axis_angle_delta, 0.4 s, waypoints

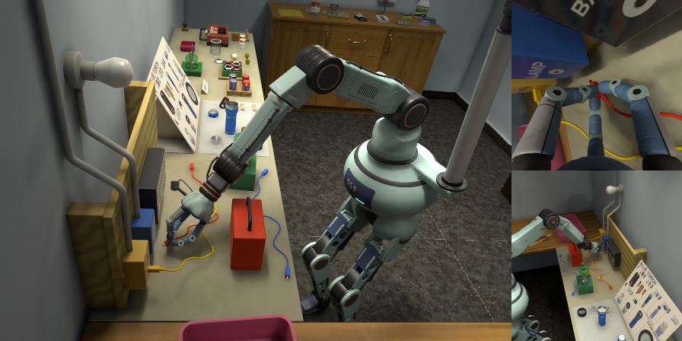R 729 9 47, 73 15 -67, -67 -7 -74, 4, tips 0 -6 141, 11 4 143, -12 3 144. Base. Camera 971 785 874, -43 -69 -59, -88 46 10

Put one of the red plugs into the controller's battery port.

position: -2.1 -2.4 1.5; rotation: 0.52 0.00 -0.85 15.1; gripper: 0.5; thumb: 0.0 0.2 -0.1; index: -2.4 -0.7 -1.6; middle: 2.6 -0.5 -1.6
base: 0.0 0.0 0.0
